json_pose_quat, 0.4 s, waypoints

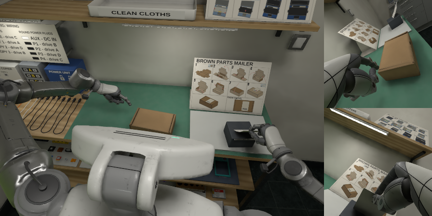R 524 -378 1004, 68 27 -69, 69 9 71, 0, tips 19 49 131, 18 59 135, 7 48 68, -11 46 60. L 670 274 951, 5 -12 -99, -35 93 -13, 0, tips 27 -85 102, 31 -118 131, 5 -43 71, -10 -41 63. Base. Camera -44 -56 1661, 71 9 -70, 12 -99 0
{"right": {"position": [0.524, -0.378, 1.004], "rotation": [0.193, 0.581, 0.711, 0.345], "gripper": 0.000, "thumb": [0.019, 0.049, 0.131], "index": [0.018, 0.059, 0.135], "middle": [0.007, 0.048, 0.068], "ring": [-0.011, 0.046, 0.060]}, "left": {"position": [0.670, 0.274, 0.951], "rotation": [0.012, -0.180, 0.981, -0.066], "gripper": 0.000, "thumb": [0.027, -0.085, 0.102], "index": [0.031, -0.118, 0.131], "middle": [0.005, -0.043, 0.071], "ring": [-0.010, -0.041, 0.063]}, "base": [0.000, 0.000, 0.000]}

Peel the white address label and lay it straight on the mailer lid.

{"right": {"position": [0.543, -0.336, 1.053], "rotation": [0.192, 0.594, 0.707, 0.333], "thumb": [0.022, 0.080, 0.112], "index": [0.026, 0.019, 0.108], "ring": [-0.011, 0.045, 0.061]}, "left": {"thumb": [0.028, -0.086, 0.102], "middle": [0.005, -0.043, 0.070]}}
